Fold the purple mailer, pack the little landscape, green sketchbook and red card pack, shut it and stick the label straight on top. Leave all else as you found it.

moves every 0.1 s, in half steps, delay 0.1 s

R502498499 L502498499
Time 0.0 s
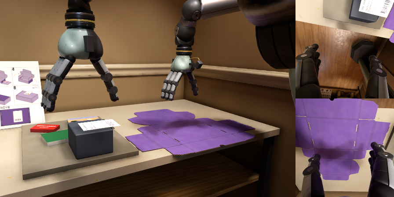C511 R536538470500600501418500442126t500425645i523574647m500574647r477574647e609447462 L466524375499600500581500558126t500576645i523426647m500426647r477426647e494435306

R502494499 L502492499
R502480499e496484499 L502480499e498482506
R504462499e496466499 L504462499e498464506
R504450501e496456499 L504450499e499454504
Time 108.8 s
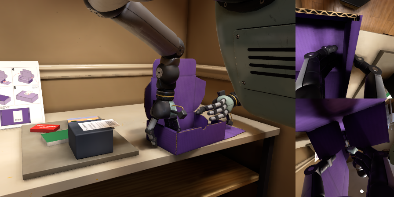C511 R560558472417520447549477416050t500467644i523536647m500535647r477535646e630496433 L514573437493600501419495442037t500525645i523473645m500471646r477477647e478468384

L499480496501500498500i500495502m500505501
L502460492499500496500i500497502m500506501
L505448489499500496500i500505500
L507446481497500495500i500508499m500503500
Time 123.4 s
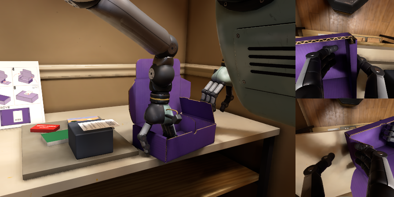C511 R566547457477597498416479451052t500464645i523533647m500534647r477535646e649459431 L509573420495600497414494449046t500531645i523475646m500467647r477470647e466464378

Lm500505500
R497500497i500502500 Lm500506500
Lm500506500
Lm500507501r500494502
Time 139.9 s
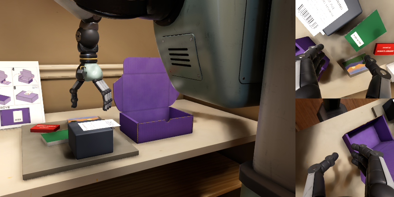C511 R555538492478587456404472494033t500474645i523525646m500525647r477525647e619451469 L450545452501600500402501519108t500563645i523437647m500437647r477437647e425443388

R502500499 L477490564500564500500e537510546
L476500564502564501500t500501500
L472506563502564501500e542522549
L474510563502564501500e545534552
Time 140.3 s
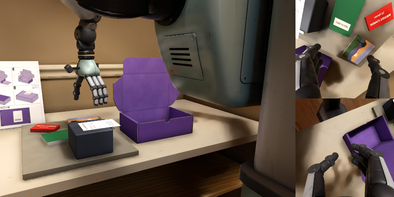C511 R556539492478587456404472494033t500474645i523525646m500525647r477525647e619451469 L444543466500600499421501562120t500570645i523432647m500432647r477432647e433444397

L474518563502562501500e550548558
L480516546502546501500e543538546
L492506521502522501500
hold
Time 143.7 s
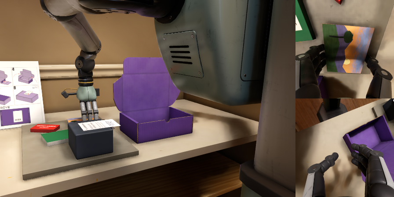C511 R556539492478587456404472494033t500474645i523525646m500525647r477525647e619451469 L439570481500600500456500590099t500561644i523444646m500444646r477444646e444467411

Lt500484503i500511501m500509501r500509501
Lt500484502i500510501
Lt500482500i500512500m500512500r500512500
Li500512500
Lt500483500i500513500m500512500r500512500
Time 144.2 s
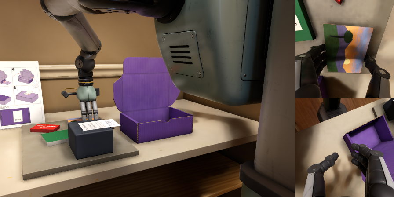C511 R556539492478587456404472494033t500474645i523525646m500525647r477525647e619451469 L439569481500600500456500590092t500558646i523448646m500448646r477448647e444467411

L499496496t500482500i500513500m500512500r500512500
L496456493
L491410487500498500500
L493392465500492500500t500488500i500508500m500507500r500507500
L499404437500488500500t500492500i500506500m500505500r500505500
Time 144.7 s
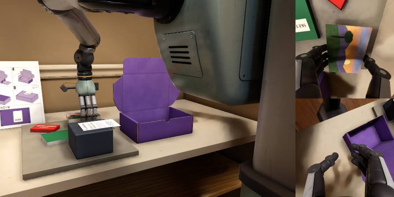C511 R556539493478587456404472494033t500474645i523525646m500525647r477525647e619451469 L438560480500600500456500590087t500556645i523451647m500451646r477451646e441461409

L512432414500486500500t500495500i500504500m500503500r500503500
L529460400498486499500t500497500i500503500m500502500r500502500
L541478393498484499500t500498500i500502500m500501500r500501500e446480433
L551486396498482499500t500499500e455488439
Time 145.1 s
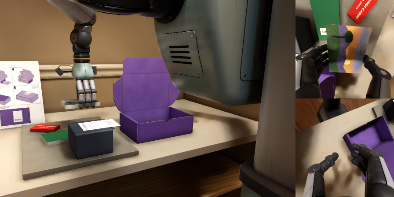C511 R556538492478587456404472494033t500474645i523525646m500525647r477525647e619451469 L441545463500600500447500585087t500556645i523452646m500452646r477452646e427450394

L563492404499472498500e471486454
L575494413498462499500t500499500i500502500m500501500r500501500e487480471
L588496432498454499500e502490499
L601500454498450499500i500501500e516500525
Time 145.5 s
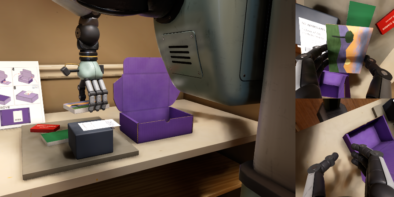C511 R556539492478587456404472494033t500474645i523525646m500525647r477525647e619451469 L454543443500600501431499572090t500559644i523451646m500451646r477451646e420446383

L609504483498452499500t500498501e538502555
L609508510498454499500r500501500e561490571
L604510538498450499500t500498501m500501500e573492579
L599514555500442500500e578514583
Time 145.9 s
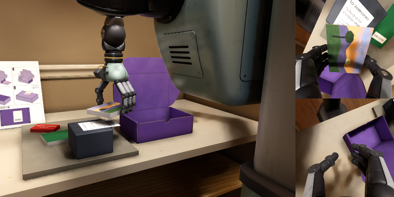C511 R556539492478587456404472494033t500474645i523525646m500525647r477525647e619451469 L477544439499600500410499543092t500560644i523451646m500451646r477451646e428444392

L590518565501440498500e578530576
L583518572501438498500e580532569
L575516580500438500500e582532561
L568512584502438501500e588528554
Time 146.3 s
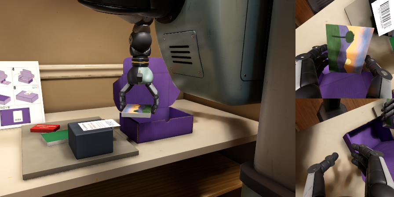C511 R556539492478587456404472494033t500474645i523525646m500525647r477525647e619451469 L497548453500600499400500499093t500561645i523451646m500451646r477451646e445448409

L557510591502440501500e597516546
L544508592502444501500e597514538
L525502559502466499500
L508500517502488499500
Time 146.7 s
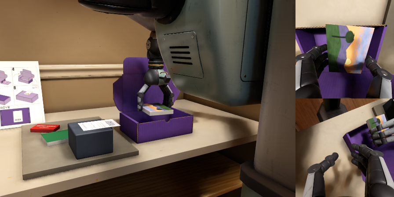C511 R556539492478587456404472494033t500474645i523525646m500525647r477525647e619451469 L510551473500600499411499455093t500561645i523451646m500450646r477450646e466453419

hold
hold
L499496498
hold
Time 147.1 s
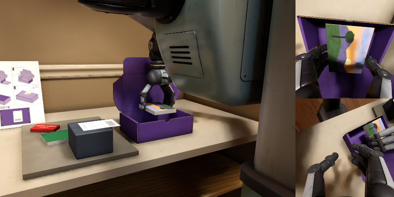C511 R556538492478587456404472494033t500474645i523525646m500525647r477525647e619451469 L511551475500600500413500450093t500561645i523451646m500450646r477450646e468454420

hold
L498496499
hold
hold
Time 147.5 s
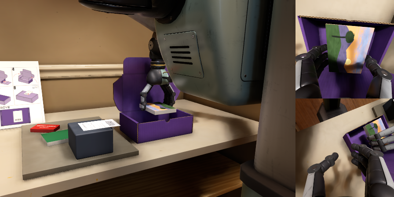C511 R556539492478587456404472494033t500474645i523525646m500525647r477525647e619451469 L511551476500600500413500451093t500561645i523451646m500450646r477450646e468453420

hold
L499538498
L496576499
L496590501
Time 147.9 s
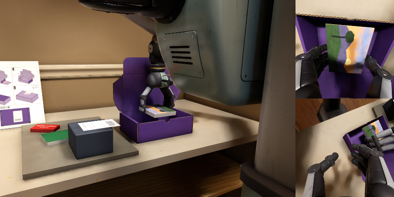C511 R556539492478587456404472494033t500474645i523525646m500525647r477525647e619451469 L511556476500600500413500451093t500561645i523451646m500450646r477450646e468455421

L496586501
L497564497
L499534498t500497500m500501500r500501500
L499512498t500499500i500501500
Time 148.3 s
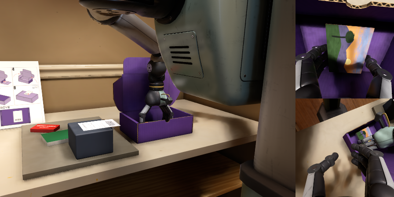C511 R556539493478587456404472494033t500474645i523525646m500525647r477525647e619451469 L510573476500600500413500451093t500561645i523451646m500450646r477450646e470467422

Lt500501500i500499500m500499500r500499500
hold
Lt500501500i500498500m500498500r500498500
Lt500501500
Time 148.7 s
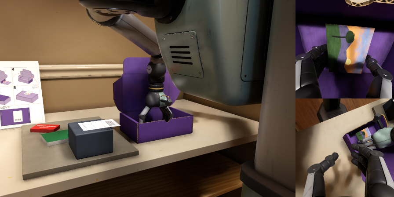C511 R556539492478587456404472494033t500474645i523525646m500525647r477525647e619451469 L510573476500600500413500451095t500563644i523450646m500450646r477450646e470468422

Lt500503500i500496500m500496500r500496500
Lt500505500i500489500m500489500r500489500
Lt500506500i500485500m500485500r500485500
Li500483499m500483499r500483499
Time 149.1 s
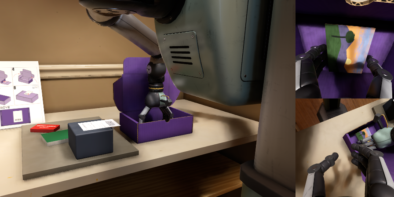C511 R556539492478587456404472494033t500474645i523525646m500525647r477525647e619451469 L510573477500600500413501451105t500567644i523444647m500444646r477444646e470468422

Lt500501501i500487499m500486499r500486499
Lt500498501i500498500m500497500
Li500503501m500503501r500502501
Li500505501m500506501r500506501
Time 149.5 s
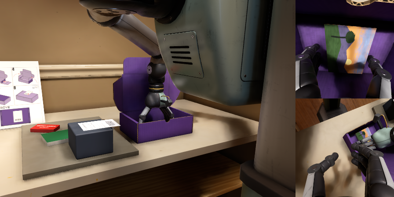C511 R556539492478587456404472494033t500474645i523525646m500525647r477525647e619451469 L510574476500600500413500451121t500569645i523431646m500430646r477428645e471469422

L499494498t500498500i500502500m500502500r500504501
L499466498i500502500m500502500r500504500
L499434498t500496502i500502501m500502501r500502501e495456496
L499418498t500490503i500505502m500505502r500505502e497446495
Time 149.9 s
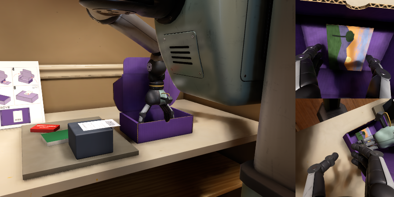C511 R556539493478587456404472494033t500474645i523525646m500525647r477525647e619451469 L510569477500600500413500451115t500566645i523434647m500434646r477434647e470467422

L496420491500502500500t500499500i500502500m500503500r500502500
L479424465500506500500t500499498i500503499m500503499r500504499
L457430433498510499500t500501498i500502499m500502499r500502499
L435450413498516499500t500499499m500502500r500503500
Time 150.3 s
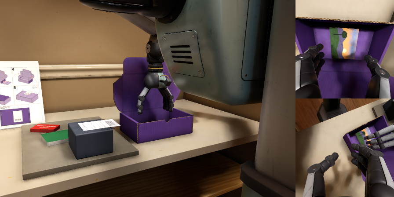C511 R556539493478587456404472494033t500474645i523525646m500525647r477525647e619450469 L508552472500600501411500454107t500563645i523438647m500438647r477438647e465455419

L424472403500524500500t500497501i500502501m500502501e405468446
L414484407500528500500t500501500i500501500m500501500r500501500e406474438
L410488416498530499500t500498500i500501500m500501500r500501500e415478434
L403490431498540499500t500493501i500504500m500504500r500504500
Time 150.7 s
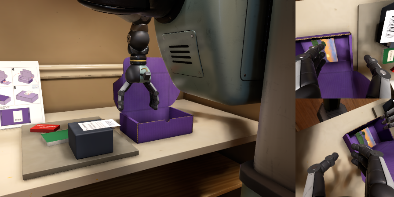C511 R556538492478587456404472494033t500474645i523525646m500525647r477525647e619450469 L491546453500600501405500470104t500562645i523440647m500440647r477440647e443447407

L396490441498552499500t500499500i500499500m500499500r500501500
L393492451498560499500t500501500i500499500m500499500r500499500
L393492459500564500500t500503499e446486426
L393496465500564500500e457486432
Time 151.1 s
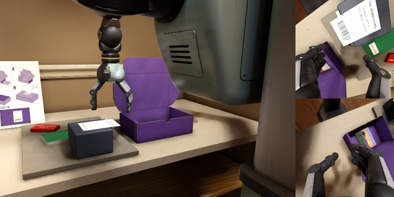C511 R556539492478587456404472494033t500474645i523525646m500525647r477525647e619451469 L468544441501600500401501510102t500560646i523440647m500440647r477441647e426443390

L394498472499562502500
L391500481499564502500
L388502491500564500500e471514454
L385506500500564500500e476524468
